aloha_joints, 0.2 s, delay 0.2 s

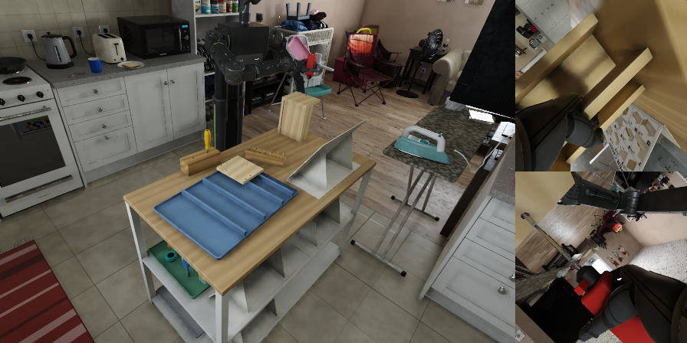R joints 72 14 -84 103 39 -13 -58, 462 226 1194, 72 69 -3, -69 72 -9, 31, tips 12 -2 106, 22 45 100, 4 38 100, -12 40 99, -24 49 90. L joints 0 49 -38 99 28 13 -84, 500 203 913, 100 1 -6, 0 99 13, 0, tips 5 -42 98, 17 -35 55, 4 -33 54, -8 -31 52, -21 -79 90. Torso joints 830. Base. Camera 1633 -1053 1646, -64 51 -57, 58 81 7
[0.005, 0.847, -0.669, 1.731, 0.495, 0.232, -1.461, 0.00, 0.005, -0.042, 0.098, 0.017, -0.035, 0.055, 0.004, -0.033, 0.054, -0.008, -0.031, 0.052, -0.021, -0.079, 0.090, 1.260, 0.238, -1.459, 1.805, 0.672, -0.221, -1.020, 0.38, 0.012, -0.002, 0.106, 0.022, 0.045, 0.100, 0.004, 0.038, 0.100, -0.012, 0.040, 0.099, -0.024, 0.049, 0.090, 0.830, 0.000, 0.000, 0.000]

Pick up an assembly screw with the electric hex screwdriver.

[-0.043, 0.796, -0.598, 1.738, 0.497, 0.197, -1.507, 0.00, 0.005, -0.047, 0.096, 0.017, -0.035, 0.049, 0.004, -0.033, 0.054, -0.010, -0.033, 0.043, -0.020, -0.070, 0.093, 1.206, 0.231, -1.437, 1.795, 0.629, -0.228, -1.027, 0.19, 0.010, 0.023, 0.108, 0.016, 0.032, 0.093, 0.005, 0.031, 0.095, -0.009, 0.032, 0.093, -0.020, 0.042, 0.087, 0.830, 0.000, 0.000, 0.000]
